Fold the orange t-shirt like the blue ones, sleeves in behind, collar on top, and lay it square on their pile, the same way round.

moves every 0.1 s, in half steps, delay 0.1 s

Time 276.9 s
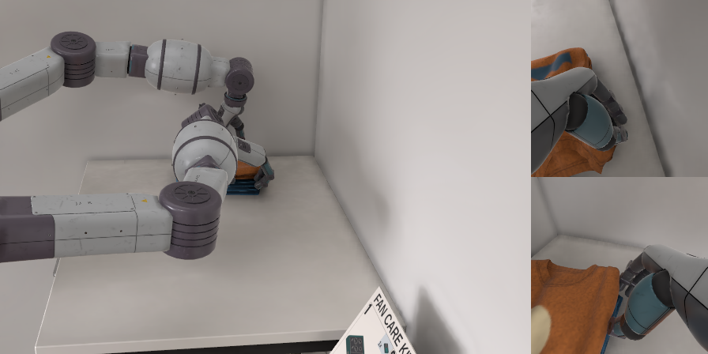C523 R492687674492589546599503510051t522522654i530593654m506593654e472647531 L485684732543581540582447520004t521455653i530429655m506430654e379612690

hold
hold
R502504501 L501508503503500499500
R501504498 L499506506504500500500
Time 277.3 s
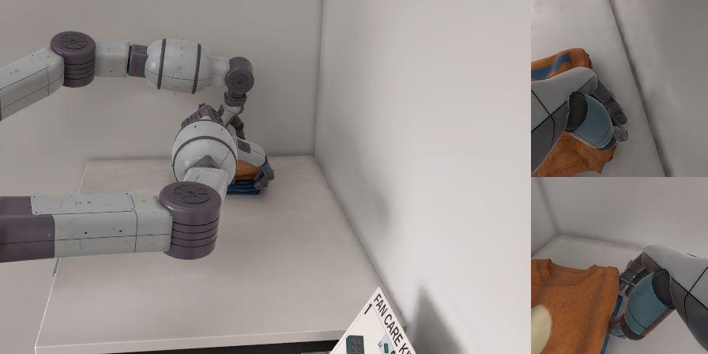C523 R492687674492589546599503510051t522522654i530594654m506593654e472647531 L485684732543581539582447520004t521455653i530429655m506431654e379612690

R503502495t503501499 L500504509504500500500
R504502493 L501502507504500500500m500497501
R503502490 L500500509506500501500
R502500487t497500500 L498496508506500501500m500502499
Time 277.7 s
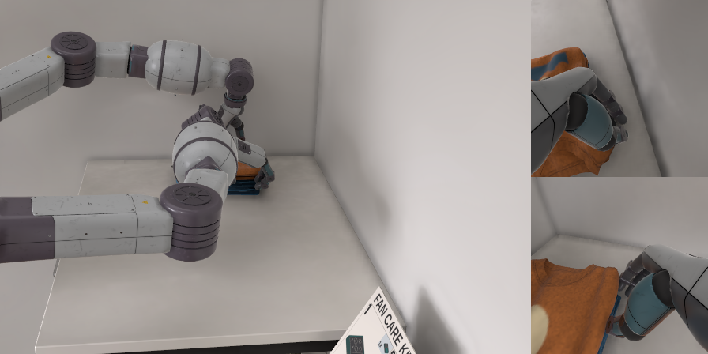C523 R493687673493589546599503510049t525523653i530594654m506593654e473648530 L485685734543580542582446518006t521455653i530429655m505427656e379612690

R503496486 L497494510508500502500m500503499
R503496486 L497492510509498500500
R502496483 L498490513509498500500
R503496481 L498488513508500502500
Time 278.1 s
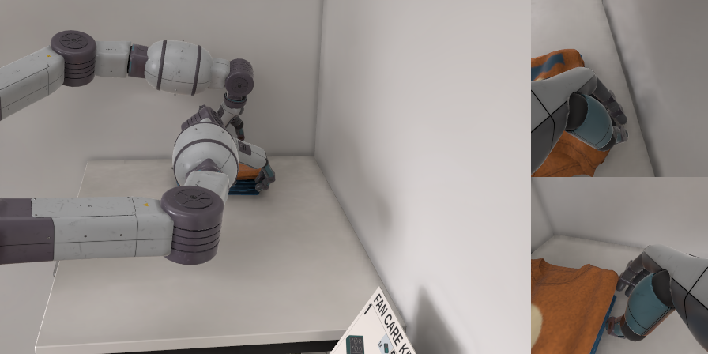C523 R493687670493588546599503510050t522523653i530594654m506593654e474648527 L484683736542578547583446515005t521455653i530429655m505429655e379611689

R503492481e506492483 L498488513508500502500
R503490486e505488485 L500486509508500502500
R503484486 L498482508506500501500
R502482487 L499480506504500500500
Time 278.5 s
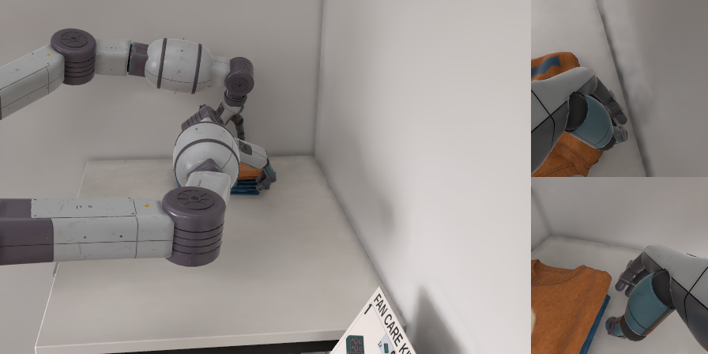C523 R494685667493588546599503510050t522523653i530594654m506593654e475647524 L484680738541576551583446512005t521455653i530429655m505430655e379610689

R502480487 L499478506504500500500
R500478491 L500478504
R502478492 L499478502502500501500
R502478492 L500478500
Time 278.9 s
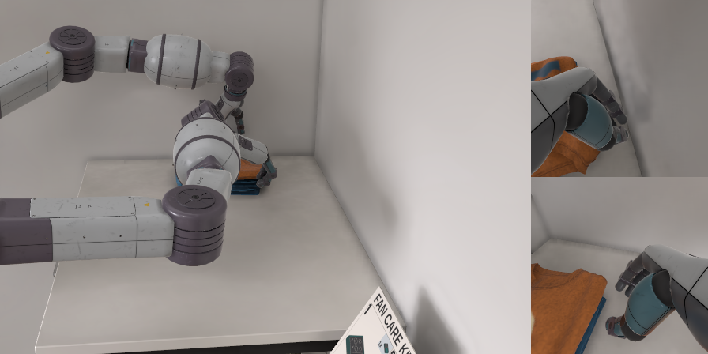C523 R494681664493588546599503510050t522523653i530594654m506593654e475645521 L484676740541574552584446511005t521455653i530429655m505430655e379608689

R502482492 L500480500e503484495
R501482494 L500482500
R501484494 L500484500
R500486496 L501484498
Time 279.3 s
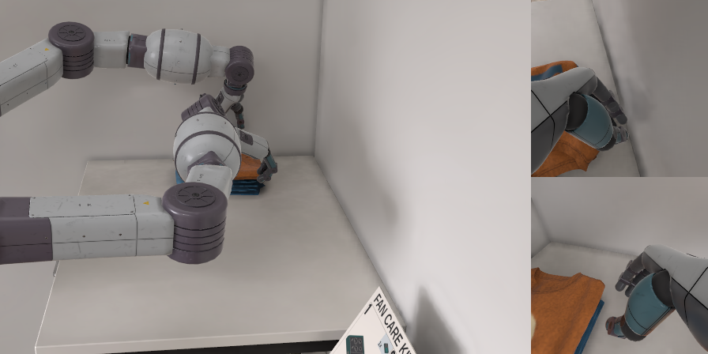C523 R494677663493588546599503510050t522523653i530594654m506593654e476643520 L484671740541574553584446511005t521455653i530429655m505430655e379606688

R500488496e502488496 L501486498
R499488497e501490498 L501486498
R501488498e501490498 L500490500
R501490498 L501490498
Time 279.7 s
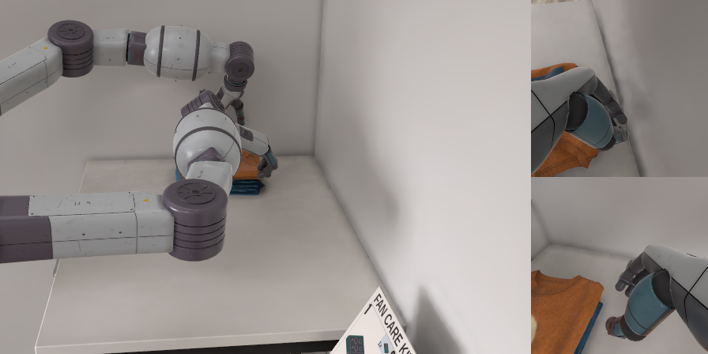C523 R494674662493589546599503510050t522523653i530594654m506593654e476641519 L484668739541574553584446511005t521455653i530429655m505430655e379605688

R501492498 L501492498
R501492498 L501492498
hold
hold
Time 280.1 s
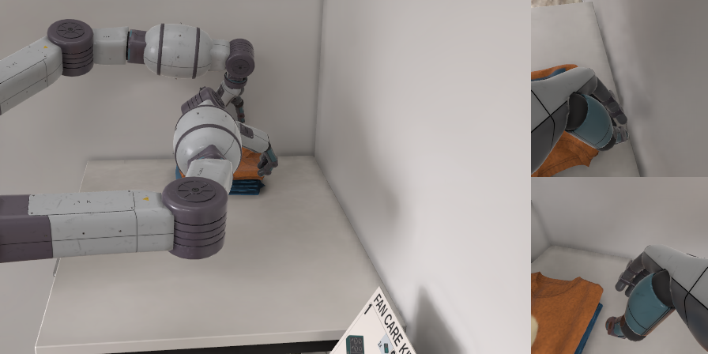C523 R494672662493589546599503510050t522523653i530594654m506593654e476640519 L484667739541574553584446511005t521455653i530429655m505430655e379604687

hold
R499498497t499497500i500502500m500502500 L501498498500498500500t500502500i500499500m500498500
R499494493t499494500i500505500m500506500 L500494496498496499500t500505500i500495500m500495500
R498490490498500499500t499490500i500509500m500509500 L499490493498494499500t500508500i500492500m500491500
R498490490t500489500i500510500m500511500 L497488492498492499500t500510500i500489500m500490500
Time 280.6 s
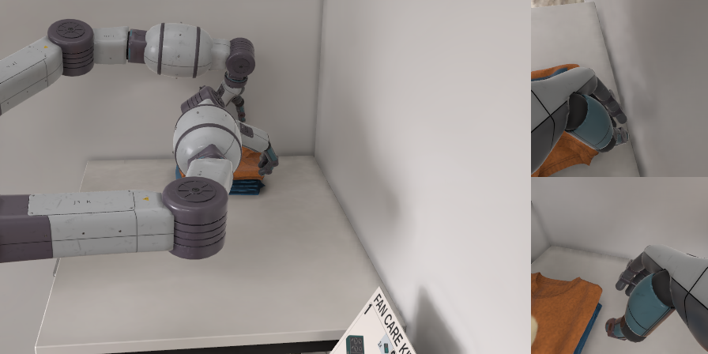C523 R494672661493589546599503510057t521519653i530597654m505597654e476640518 L484666739541575553583446513011t521458653i530427654m505426655e379604687

R496490489498498499500t500488500i500511500m500511500 L498490490496492500500t500511500i500489500m500489500
R497490487496498500500t500489500i500511500m500511500 L499490493496492500500t501512500i500489500m500489500
R498488486t500489500i500511500m500511500 L500488491496492500500t501512500i500489500m500489500
R496486485496498498500t500489500i500511500m500511500 L497486487496490498500t500512500i500489500m500489500
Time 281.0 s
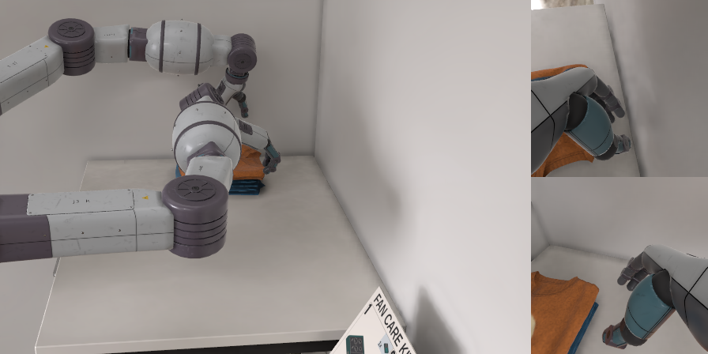C523 R494669658493590544599503511085t521505653i530611654m505611654e477638517 L484664737538576553582446519038t521471653i530413655m505413655e380603686

R496484480496498498500t500489500i500510500m500511500 L496484485495488497500t500511500i500489500m500489500
R497482479496498500500t500489500i500507501m500511500 L497480483494486499500t500511500i500489500m500489500
R496480476496498500500t500490499i500509499m500510500e503478486 L498480481494486499500t500511500i500489500m500489500
R496480473494496499500i500507499 L497480479492484498500t500512500i500489500m501489500
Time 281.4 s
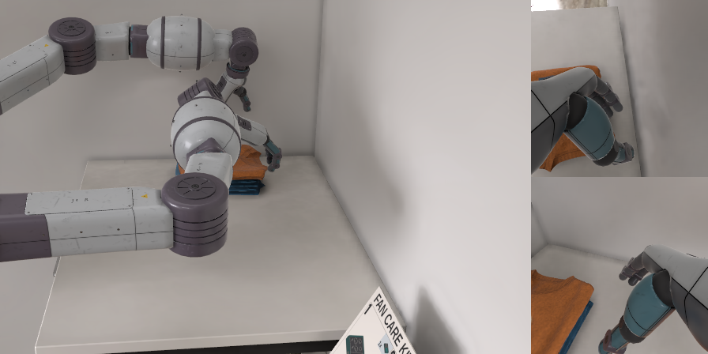C523 R493666654493591541599502512114t521491653i530624655m505625655e477636514 L483660733534578553579446528066t521485653i530399655m505399655e381602686

R496478469494496499500 L494478477492482498500t500512500i500489500m501489500
R495476466494496499500 L493474474490480497500t500512500i500489500m500489500
R492474462492496498500 L494474472490478497500t500511500i500489500m500489500e506488492
R493474461492496498500 L493474470489478499500t500511500i500489500m500489500e503486490
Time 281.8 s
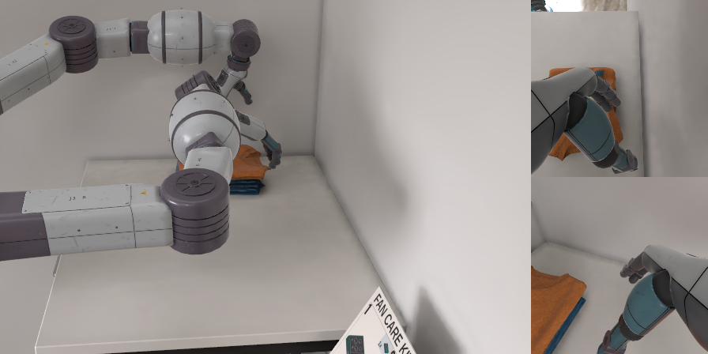C523 R492661647493592538599502514119t521487652i530630653m505630655e478632510 L481656728528580553574447541095t521500653i530384655m506385655e382601685

R493472456492496498500 L490474466487476498500t500510499m500489499e503490495
R493472452492496498500 L488474462487474498500t500509499i500495500m500490500e499490497
R490472448490496497500 L487474460487472498500i500495499m500494500
R490470444490496497500 L487472455486472497500i500496499
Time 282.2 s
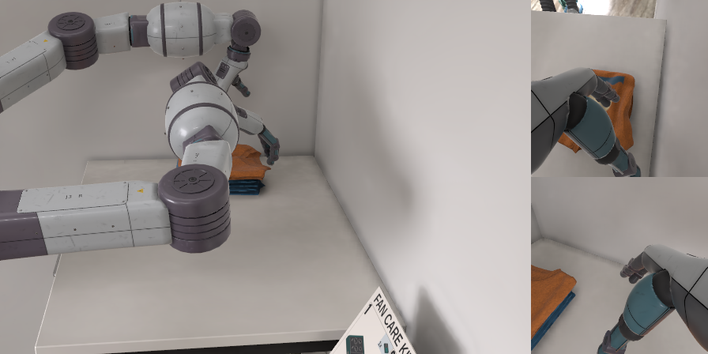C523 R491656638494594532599500517119t521486652i530630653m505630655e479628503 L479650721520584551564450558119t521512652i530373655m506371655e382599683

R489470441489496499500e500474455 L483474453486472497500
R490470439489494499500e498470454 L481474453486470497500
R489470436487494498500 L480476450486470497500
R489472432487494498500 L480478447484468496500
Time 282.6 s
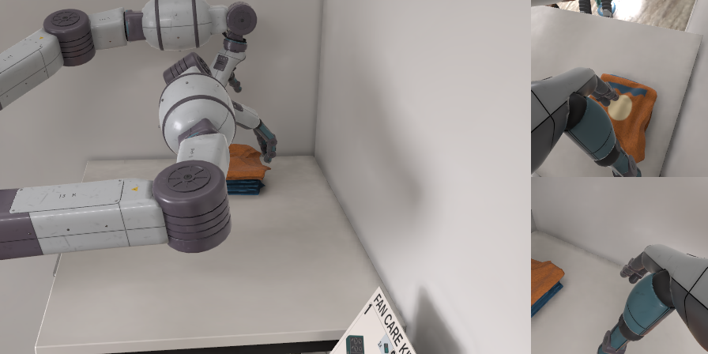C523 R489650625495597525598500521119t521486652i530630653m505630655e479623494 L475645711512588546549455575119t521514652i530371654m506370655e379597684

R489472432490496497500 L477482444484468496500
R490474430490496497500 L475482443484468496500e461494519
R489476429489494499500e493476447 L476484441484470496500e460492518
R488478427487494498500 L473486442484470496500e459492520
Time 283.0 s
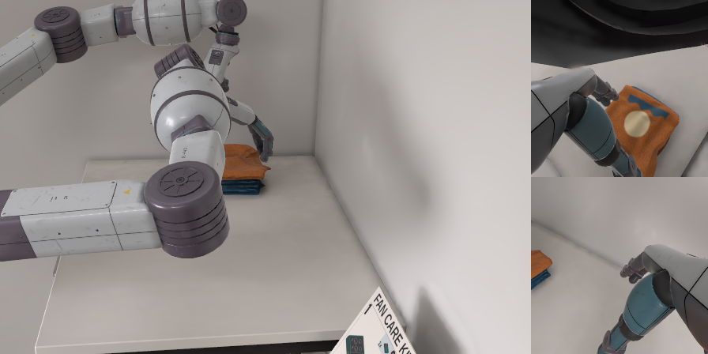C523 R487645610497598518597499524119t521486652i530630653m505630655e478619483 L470641699505592538529462588119t521514652i530371654m506370655e373596688

R489478428489496499500 L473488442484470496500e455500522
R489480429489496499500 L473488442486472497500
R489482432489496499500 L472492444486472497500
R489484434490494497500 L472494444487474495500
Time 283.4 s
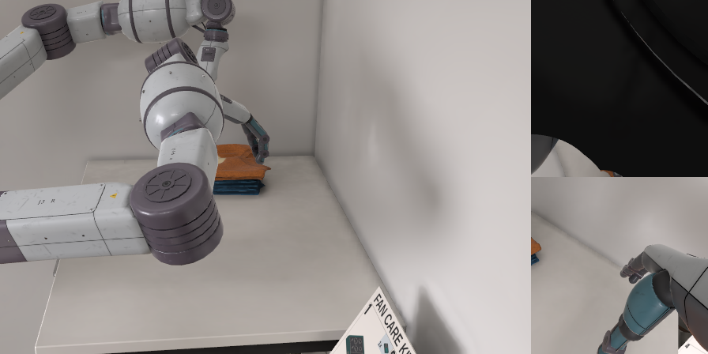C523 R485640595498599511596499527119t521486652i530630653m505630655e476615471 L465639686500595530509470595119t521514652i530371654m506370655e364595692

R490484435490496497500 L472498445487474495500
R489486436492496498500e485488450 L473498446486476497500e461528525
R491488442491496500500 L476498450487478498500e465538525
R494492445491496500500 L478500455488480496500e468540524
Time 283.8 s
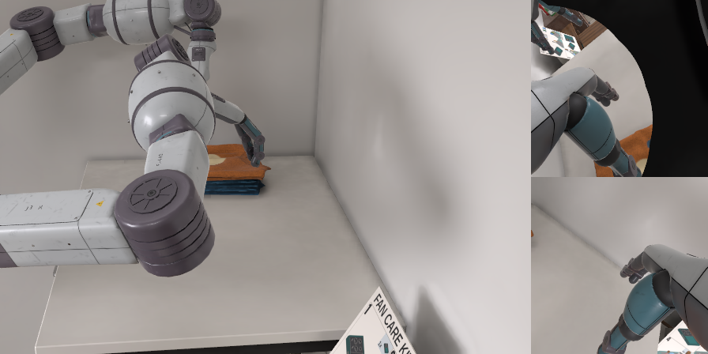C523 R483637581500600505595499530119t521486652i530630653m505630655e473614461 L459638674497598522491478597119t521514652i530371654m506370655e355597696

R494492450 L479502458490482497500
R493492452494498499500 L480502461490484497500
R493492456 L480500463494488499500e476520512
R493494461 L481500466496494500500e486526511
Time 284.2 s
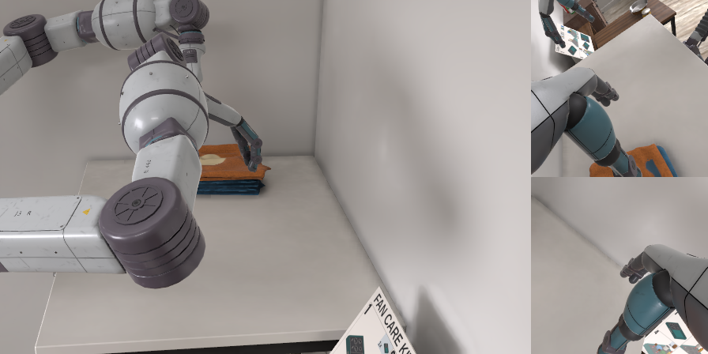C523 R481636571500600501595500532119t521486652i530630653m505630655e471613452 L455638665497599515478484596119t521514652i530371654m506370655e349603700

R496494464 L484504470e492520507
R497496467 L487504473498498499500
R497496471498500499500 L488500476
R495498475 L488500478
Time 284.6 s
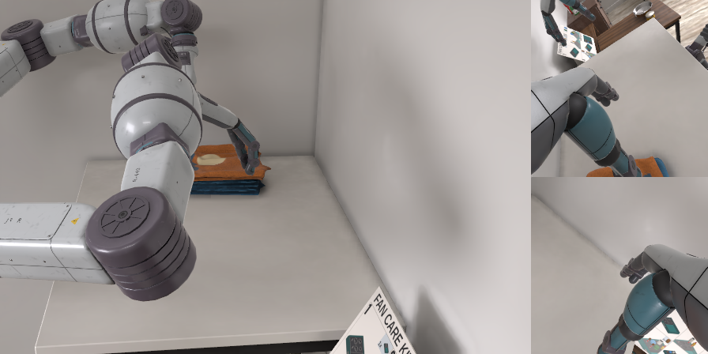C523 R480634563500600500595500532119t521486652i530630653m505630655e468613445 L452638659497599514475485596119t521514652i530371654m506370655e346607702

R496498478 L489502481
R496498480 L491502482
R498498481 L493502483
R499498484 L494500486
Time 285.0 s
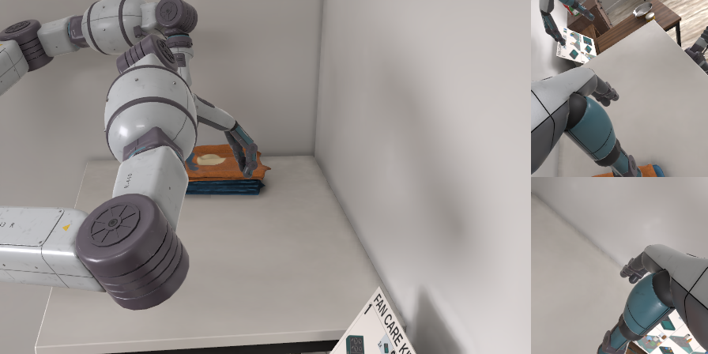C523 R480634559501600500595499532119t521486652i530630653m505630655e466614440 L450638655497599514475486596119t521514652i530371654m506370655e345607702

R498498490 L496502491
hold
hold
hold
